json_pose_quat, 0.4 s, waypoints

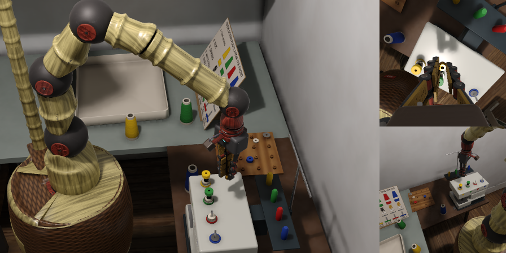R 431 -275 316, 1 1 -100, 22 -98 -1, 13. Base. Camera -168 -1185 1521, 33 65 -69, 89 -46 0
{"arm": {"position": [0.431, -0.275, 0.316], "rotation": [0.007, -0.994, -0.109, -0.003], "gripper": 0.013}, "base": [0.000, 0.000, 0.000]}

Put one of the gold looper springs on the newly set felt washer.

{"arm": {"position": [0.352, -0.335, 0.309], "rotation": [0.007, -0.994, -0.106, 0.001], "gripper": 0.011}}
